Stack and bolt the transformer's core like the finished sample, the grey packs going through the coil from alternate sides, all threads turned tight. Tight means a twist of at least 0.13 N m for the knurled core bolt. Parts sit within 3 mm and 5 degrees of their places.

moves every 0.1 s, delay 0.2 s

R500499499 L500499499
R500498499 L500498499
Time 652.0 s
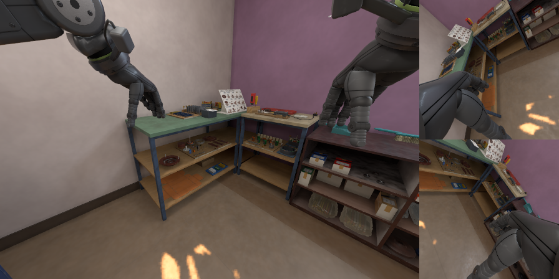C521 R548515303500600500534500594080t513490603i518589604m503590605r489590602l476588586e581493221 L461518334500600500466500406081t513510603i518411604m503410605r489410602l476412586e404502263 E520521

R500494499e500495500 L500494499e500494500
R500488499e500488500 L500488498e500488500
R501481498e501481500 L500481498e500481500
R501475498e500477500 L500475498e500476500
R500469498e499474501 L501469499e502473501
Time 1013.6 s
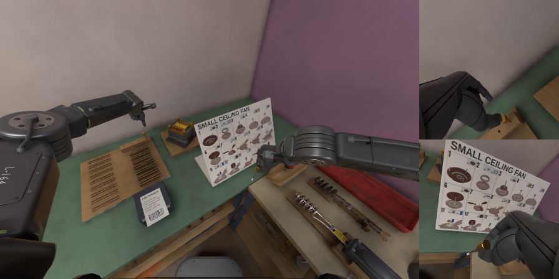C546 R540600316482597485500515599006t513527605i513553605m506538555r492536548l482534544e620552271 L411618396500600500551501414016t513480604i513441605m505464562r491466555l482467550e408554304 E500546

L498528499
L501523500
L502517500
L501514499
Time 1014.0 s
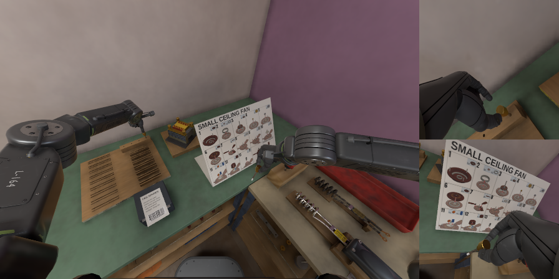C546 R540600316482597485500515599006t513527605i513553605m506538555r492536548l482534544e620552271 L407628394500600500555500417016t513480604i513441605m505464562r491466555l482467550e409560304 E500546

L501509500
hold
hold
L501500500
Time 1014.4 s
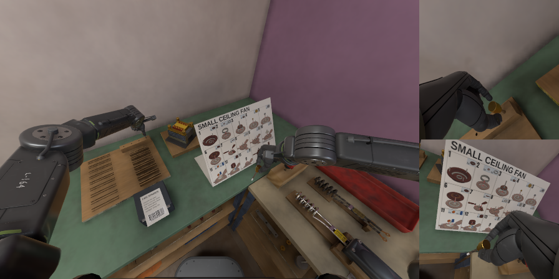C546 R540600316482597485500515599006t513527605i513553605m506538555r492536548l482534544e620552271 L407633394500600500555500417016t513480604i513441605m505464562r491466555l482467550e410563304 E500546

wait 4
L501501502
hold
L501501502
hold
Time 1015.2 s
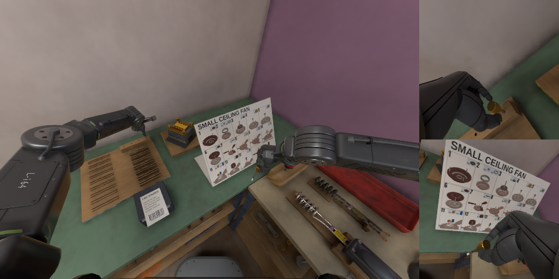C546 R540600316482597485500515599006t513527605i513553605m506538555r492536548l482534544e620552271 L407634394500600500555501417016t513480604i513441605m505464562r491466555l482467550e411563304 E500546

hold
hold
Lt500497501i500505500
Lt500496501i500506500
Lt500496500i500506500
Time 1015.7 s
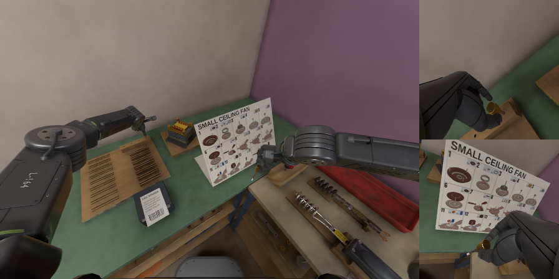C546 R540600316482597485500515599006t513527605i513553605m506538555r492536548l482534544e620552271 L407634395500600500555501417015t513480604i512441605m505464562r491466555l482467550e411564305 E500546

Lt500495500i501506500
Lt500494500i501506500
Lt500497500i501506500
Lt500496498i500505498
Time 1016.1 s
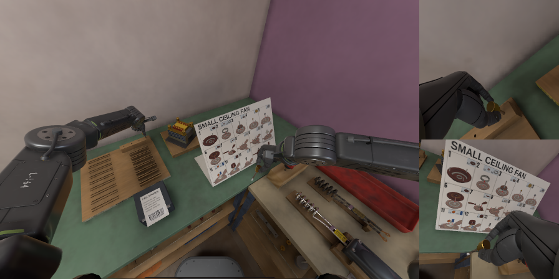C546 R540600316482597485500515599006t513527605i513553605m506538555r492536548l482534544e620552271 L407634395500600500555501417008t513476605i513447606m505464562r491466555l482467550e411564305 E500546

Rt502507498i501494498 Lt500491497i501510496m500500498r500500498l500500498
Lt501485495i502513494m500500497
Lr500500497
L501498500t502484495i502513495m500500497l501500498
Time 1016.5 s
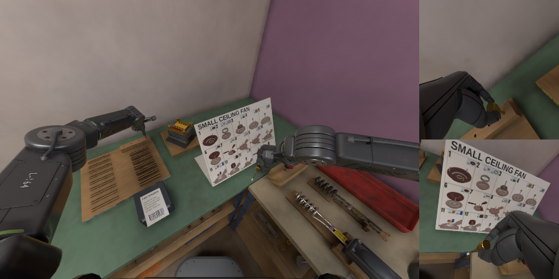C546 R540600316482597485500515599006t513527605i513553605m506538555r492536548l482534544e620552271 L407634395500600500555501417006t513475605i513450605m505463561r491466555l482467549e411564305 E500546

L501492500r500500498
Rt500506498 L501484500m500500497r500500498l501500498
L501476500i502514495r500500498l500500498e493482498
L504469499500502500500m500500497r500500498e490479497
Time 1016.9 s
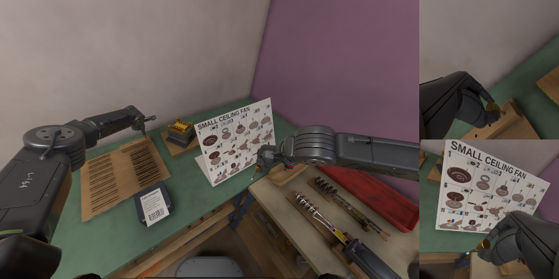C546 R540600316482597485500515599006t514527605i513553605m506538555r492536548l482534544e620552271 L407633395500600500555501417005t513475604i513450605m505463558r491466552l482467547e411563304 E500546

L509461497500505501500r500500498l500500498e486474494
L516459495500508501500m500500498r500499498
L522464493500511501500
L523473493499512500500m500499498r500499498l500499499
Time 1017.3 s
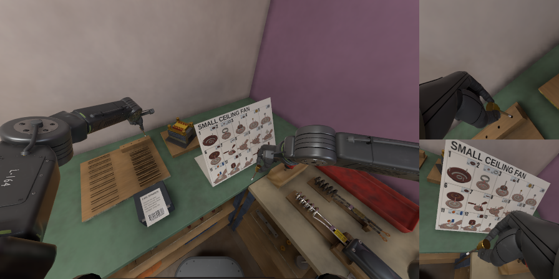C546 R540600316482597485500515599006t513527604i513553605m506538555r492536548l482534544e620552271 L409622394499600501553501415005t513474604i513450605m506463555r492466550l482467545e408557303 E500546

L520482494499510500500
L515489496499507500500
hold
L504498499
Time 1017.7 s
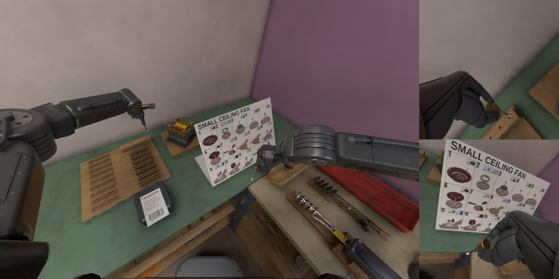C546 R540600316482597485500515599006t513527604i513553605m506538555r492536548l482534544e620552271 L415613392498600501542501409006t513474604i513450605m506462553r492465548l482466543e404550301 E500546

hold
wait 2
B499502502
B495509512
B488520529
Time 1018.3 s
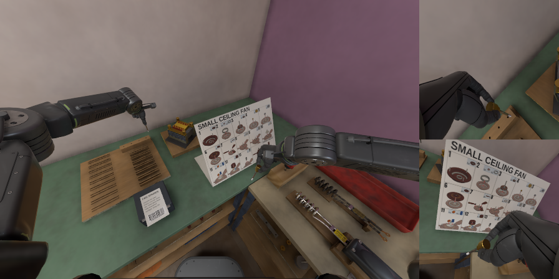C546 R540600316482597485500515599006t513527604i513553605m506538555r492536548l482534544e620552271 L417612391499600500540501408006t513474604i513450605m506462553r492465548l482466543e403549300 E500546

B481531546
Rt499506498 B475540559
B471545567
B469548572
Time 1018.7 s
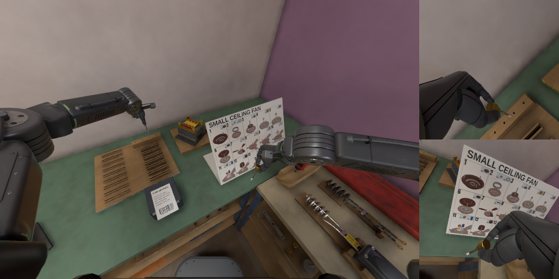C546 R539600316481597485500516599006t513527604i513553605m506538555r492536548l482534544e617552271 L415612391498600500540501408006t513474604i513450605m506462553r492465548l482466543e401549299 E500546

B470547571
B473543565
B477536554
B483527540
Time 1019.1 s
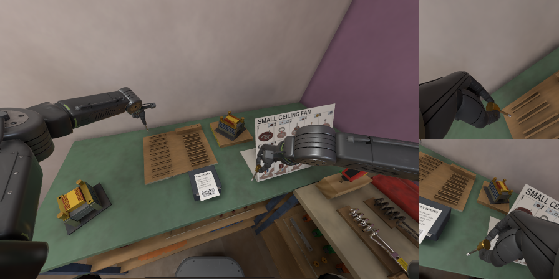C546 R540600316482597485500516599006t512527604i513553605m506538555r492536548l482534544e620552270 L417612391499600500540501408006t513474604i513450605m506462553r492465548l482466543e404549300 E500546

B490516524
B497508512
Lt503484495r500499499l500499499 B499511515
B498523529
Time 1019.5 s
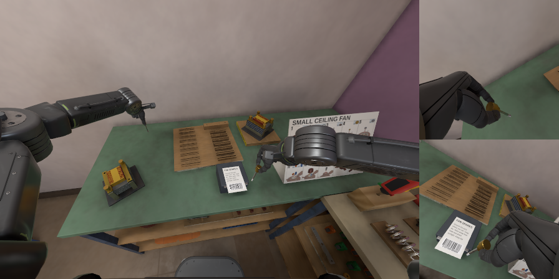C546 R540599315482597485500515599006t512527604i513553605m506538555r492536548l482534544e620552271 L417612391499600500540501408006t513474604i513450605m506462553r492465548l482466543e402549299 E500546

B495537546
Rt502506499 B492548560
B490555569
B490558572
